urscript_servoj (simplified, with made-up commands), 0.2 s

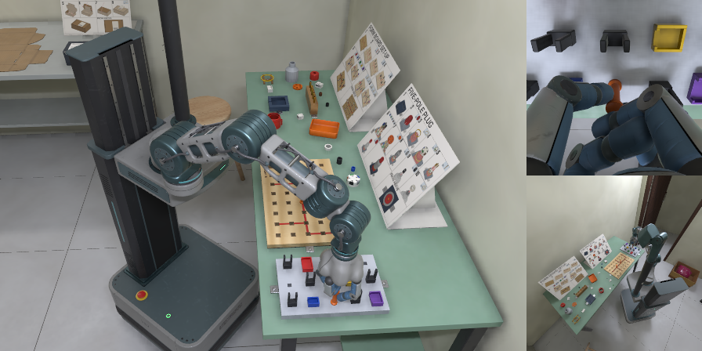R joints 33 -36 52 69 1 59 7, 690 -66 66, 0 -1 -100, 100 -8 0, 11, tips 0 -14 158, -15 0 130, 0 15 158, 23 0 97. Torso joints 579. Base. Camera 934 -705 1042, -45 60 -66, 80 60 1
servoj([0.5801, -0.6363, 0.9050, 1.2055, 0.0126, 1.0353, 0.1221])
rq_move(238)
set_thumb([0.000, -0.014, 0.158])
set_index([-0.015, 0.000, 0.130])
set_middle([0.000, 0.015, 0.158])
set_ring([0.023, 0.000, 0.097])
set_torso([0.579])
set_base([0.000, 0.000, 0.0000])

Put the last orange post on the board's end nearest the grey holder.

rq_move(255)
set_thumb([0.000, -0.012, 0.158])
set_index([-0.017, 0.000, 0.127])
set_middle([0.000, 0.009, 0.157])
set_ring([0.023, 0.000, 0.099])
set_base([0.000, 0.000, -0.0001])
